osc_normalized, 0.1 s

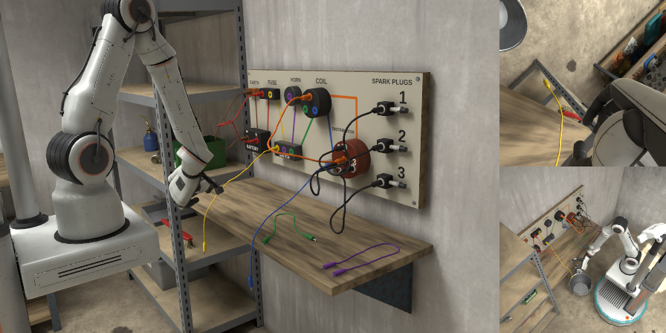R 485 289 835, 72 57 -39, -67 45 -59, 17, tips 24 40 154, 24 94 157, 9 62 105, -14 57 94, -31 55 84. Base. Camera -118 -1049 1315, 49 83 -26, 85 -52 -7

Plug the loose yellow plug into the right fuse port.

[-0.058, 0.003, -0.060, 0.052, 0.063, -0.069, 0.75, 0.000, 0.000, 0.000, 0.000, 0.000, 0.000, 0.000, 0.000, 0.000, 0.000, 0.000, 0.000, 0.000, 0.000, 0.000, 0.000, 0.000, 0.000]
